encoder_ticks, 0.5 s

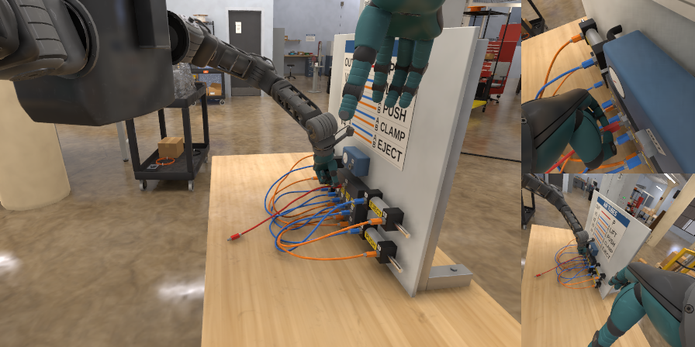R joints 107 62 -94 95 -53 75 148, 511 -244 513, -17 7 -98, 39 92 0, 96, tips 15 -12 123, 21 106 124, 4 106 125, -13 107 122. L joints 54 61 -84 103 -130 76 -13, 493 342 131, 38 -31 -87, 29 -86 43, 1, tips 18 -35 106, 18 -59 108, 7 -45 63, -10 -43 55. Torso joints 569. Base. Camera 478 -629 575, -22 90 -38, 97 24 0
3267,2756,980,3125,1447,2897,3733,96,15,-12,123,21,106,124,4,106,125,-13,107,122,2659,2746,1097,3224,565,2917,1898,1,18,-35,106,18,-59,108,7,-45,63,-10,-43,55,569,0,0,2048

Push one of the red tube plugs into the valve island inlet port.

3267,2752,980,3120,1447,2896,3732,96,15,-12,123,21,106,124,4,106,125,-13,107,122,2672,2734,1108,3190,572,2916,1880,0,20,-54,94,23,-38,92,7,-44,63,-10,-42,56,569,0,0,2048
